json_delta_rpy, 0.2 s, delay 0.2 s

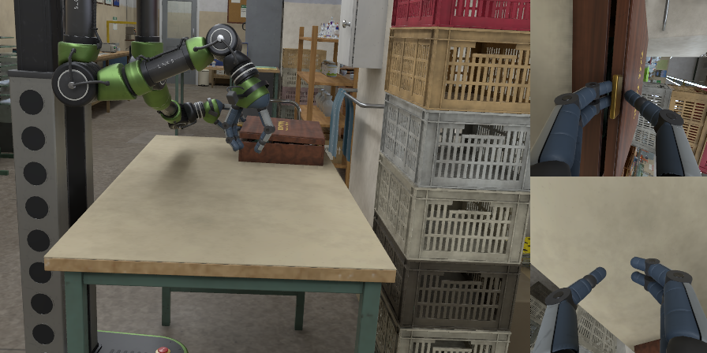R 443 -220 1032, 0 0 -100, -94 34 0, 34, tips 0 -26 145, 12 25 147, -12 25 146. L 316 584 953, 85 35 -39, 41 2 91, 16, tips 0 17 146, 12 -16 147, -12 -15 147. Base. Camera 593 -1505 1286, -8 97 -25, 99 9 5

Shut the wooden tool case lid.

{"left": {"position": {"x": 0.0, "y": 0.0, "z": -4.3}, "rotation": {"roll": 0.2, "pitch": -1.1, "yaw": 0.5}}}
